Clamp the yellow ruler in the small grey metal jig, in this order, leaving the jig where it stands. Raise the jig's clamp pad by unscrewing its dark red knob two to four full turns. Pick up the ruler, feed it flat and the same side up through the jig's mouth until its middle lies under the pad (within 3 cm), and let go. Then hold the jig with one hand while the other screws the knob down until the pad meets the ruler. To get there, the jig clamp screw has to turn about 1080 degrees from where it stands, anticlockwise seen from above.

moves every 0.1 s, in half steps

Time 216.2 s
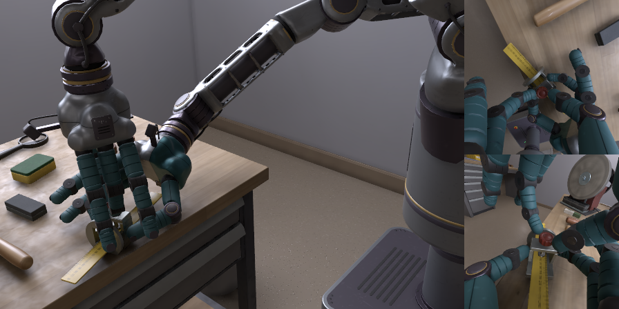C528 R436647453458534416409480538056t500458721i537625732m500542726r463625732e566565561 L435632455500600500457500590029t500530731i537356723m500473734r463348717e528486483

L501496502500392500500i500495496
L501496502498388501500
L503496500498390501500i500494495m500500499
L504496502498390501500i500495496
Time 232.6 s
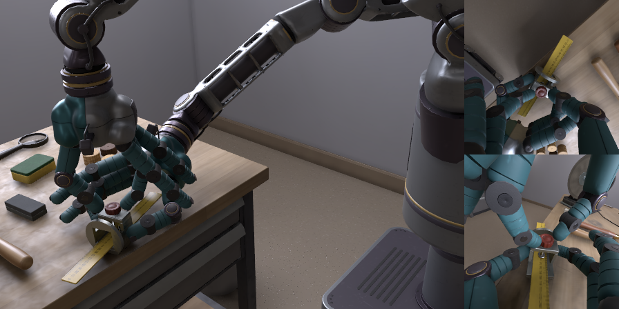C528 R436647453458534416409480537056t500458721i537625732m500542726r463625732e566565561 L435633455500600501401500490031t500530731i537353721m500471734r463342712e525489494

Lt500493498i500493495m500512496r500508506
L503496500500508500500i500504503m500512496r500510508
L502494499500542500500t500493498i500510507m500512496r500510507
L502496499500582500500i500510507r500511507
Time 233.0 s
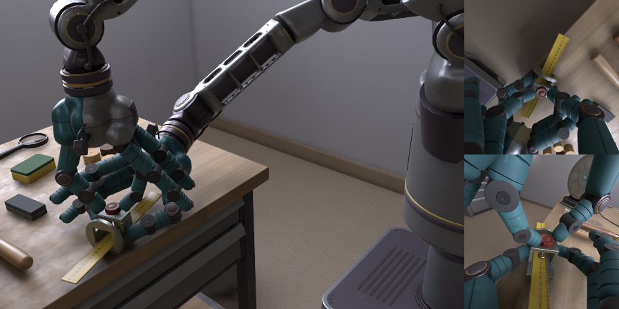C528 R436647453458534416409480538056t500458721i537625732m500542726r463625732e566565561 L435633455500600500400500507026t500528731i537352720m500474734r463351718e525489493

L502496499500606500500i500510507r500511507
L503496500501610502500i500511507r500511507
L503496500501610502500r500511506
L502496499500610500500r500511506
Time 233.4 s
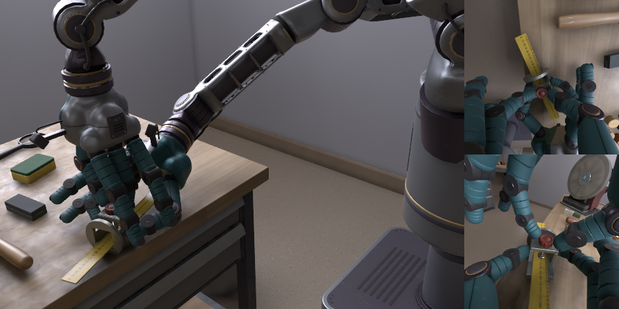C528 R436647453458534416409480538056t500458721i537625732m500542726r463625732e566565561 L435633455500600499437500578026t500528731i537363727m500474734r463365726e527487486

L502496499502596499500t500496499i500501500m500508498r500504502
L502496499502556499500t500499500i500498499m500502500r500496498
Lt500501500i500497498m500499500r500493496
Lt500501500m500498500r500494497
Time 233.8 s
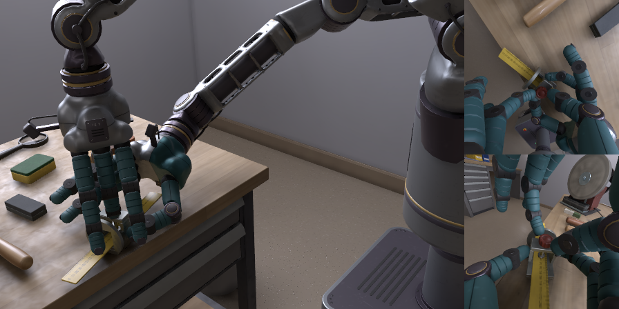C528 R436647453458534416409480538056t500458721i537625732m500542726r463625732e566565561 L435633455500600500469500595028t500529731i537362726m500472734r463363725e528487482

L503496500501480502500
L504496499501442502500e489512508
L503496500500406500500
L503496500500390500500m500501500
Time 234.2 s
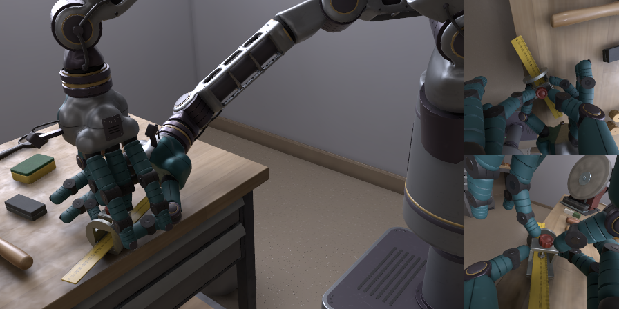C528 R436647453458534416409480538056t500458721i537625732m500542726r463625732e566565561 L435633455500600501428500570030t500530732i537361725m500471734r463361724e527488485

L502496503498388501500t500500499
L503494500498390501500
L504496502498392501500t500501500i500493496m500499500r500491494
L503496500497420500500t500500501i500475482m500502500r500475482
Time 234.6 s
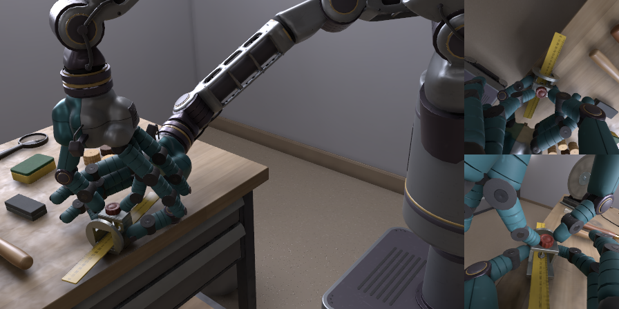C528 R436647453458534416409480537056t500458721i537625732m500542726r463625732e566565561 L435633455500600501400500496030t500530731i537357723m500471734r463356721e525489492

L501496502497462500500t500497499i500482487m500507498r500482488
Lt500493498i500497498m500512496r500500501
Lt500493498i500510508m500512496r500510508
L503496500500534500500t500494498m500512496r500510508
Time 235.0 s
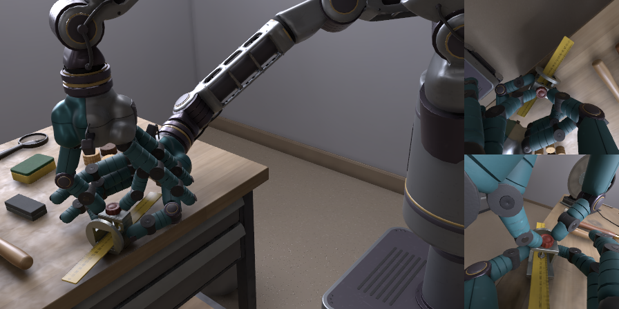C528 R436647453458534416409480538056t500458721i537625732m500542726r463625732e566565561 L435633455500600500401500487026t500528731i537347716m500474734r463348717e524490495

L503496500500576500500i500509507r500511507
L502496499500604500500t500494498r500511507
L502496499501610502500i500505503r500511507e503502453
L502496499501610502500r500511506
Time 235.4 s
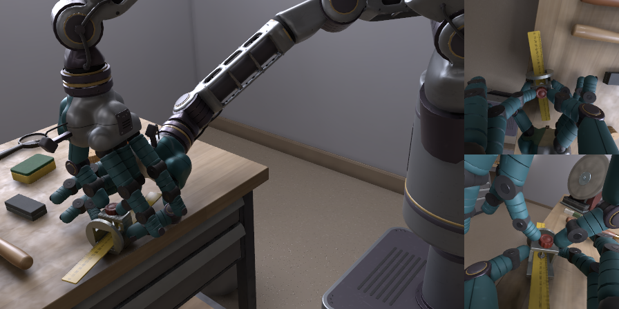C528 R436647453458534416409480538056t500458721i537625732m500542726r463625732e566565561 L435633455500600499420500560025t500527730i537360725m500474733r463362726e526488489

L503494498503610500500
L502494499502602499500t500496499i500497498m500509498r500503502
L502496499502564499500t500498499i500496498m500503499r500497498
L503496500501524502500t500501500m500499500r500495497
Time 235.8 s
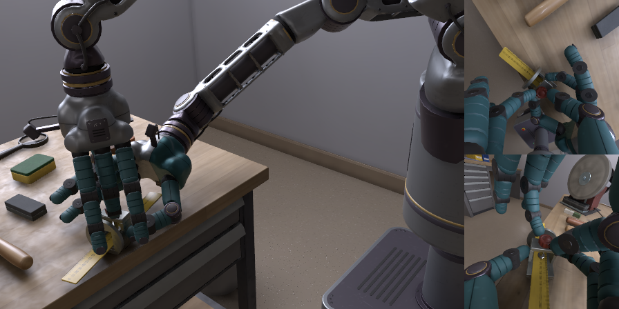C528 R436647453458534416409480538056t500458721i537625732m500542726r463625732e566565561 L435633455500600499469501595026t500528731i537361727m500474734r463366728e528487482

L503496500501500502500i500497498m500498500
L502496499501488502500m500499500
L502496499500450500500
L503496500500412500500r500499500
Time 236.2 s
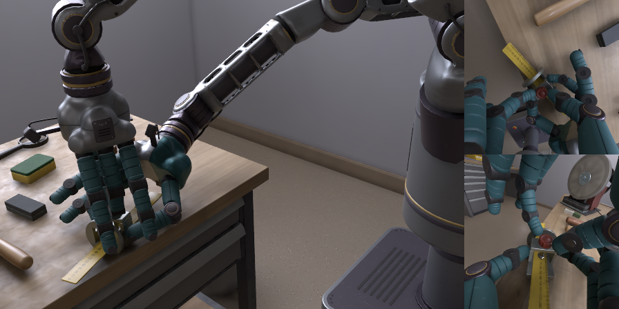C528 R436647453458534416409480537056t500458721i537625732m500542726r463625732e566565561 L435633455500600500448500585029t500529731i537360726m500472734r463363726e528487483

L504496502500390500500
L504496502500388500500
L503496500498390501500e484516532
L503496500498392501500
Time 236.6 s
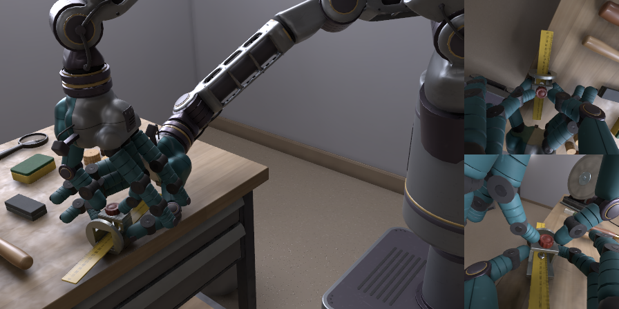C528 R436647453458534416409480537056t500458721i537625732m500542726r463625732e566565561 L435633455500600501404500529029t500529731i537360725m500472734r463362726e526489490

L503496500498412501500t500502501i500476481m500499500r500474481
L501496502497454500500t500499500i500479483m500504499r500477483
L501496502497488500500t500495499i500489492m500509497r500491493
L503496500t500493498i500510507m500513496r500506504
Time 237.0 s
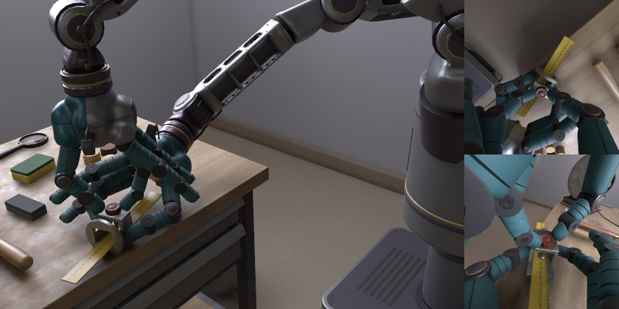C528 R436647453458534416409480537056t500458721i537625732m500542726r463625732e566565561 L435633455500600500401500487028t500529731i537341711m500473734r463345714e525490494

L503496500500524500500i500510508r500507506
L503496500500566500500t500494498i500511508m500512497r500503502
L502496499500600500500i500502502r500502501
L502494499500612500500i500501500r500503502
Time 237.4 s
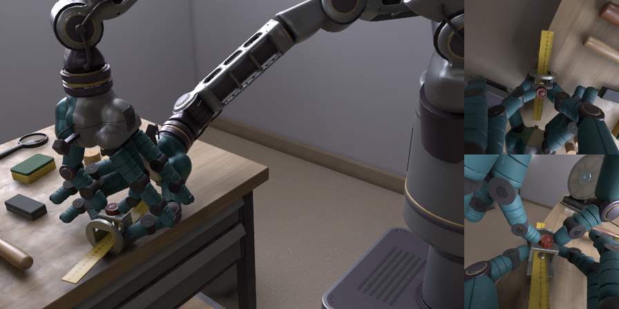C528 R436647453458534416409480538056t500458721i537625732m500542726r463625732e566565561 L435633455500600499404501529026t500528731i537359725m500474734r463355722e526489491

L502494499501610502500r500507504
L502496499503610500500i500501501r500507504
L502496499503606500500i500505503m500510497r500504502
L502496499503572500500t500498500i500503502m500504499r500497499
